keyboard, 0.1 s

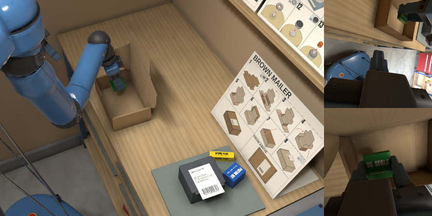R -164 1164 1155, 21 97 8, 38 -1 -93, 53. L -401 1107 1233, 67 68 -29, 32 -62 -72, 0. Base. Camera 1255, 0 75 66, 100 -1 0

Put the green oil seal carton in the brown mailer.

R> f18 w2 x6
